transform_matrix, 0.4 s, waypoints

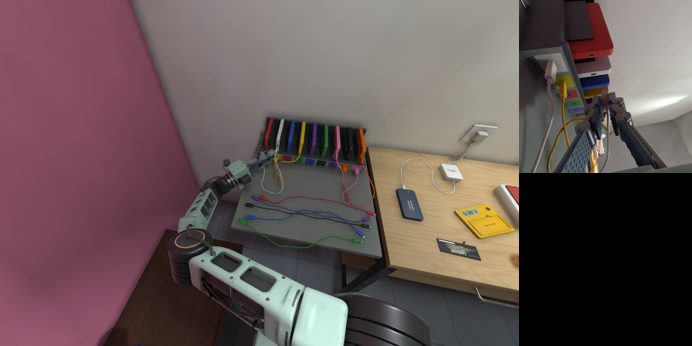R 600 258 95, 73 -66 16, -2 22 98, 11. Base. Camera -5 154 696, 63 16 -76, 24 -97 0
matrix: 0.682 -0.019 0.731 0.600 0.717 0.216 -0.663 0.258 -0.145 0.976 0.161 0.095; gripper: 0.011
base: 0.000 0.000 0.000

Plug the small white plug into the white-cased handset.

matrix: 0.666 -0.012 0.746 0.614 0.726 0.236 -0.645 0.258 -0.168 0.972 0.166 0.081; gripper: 0.003
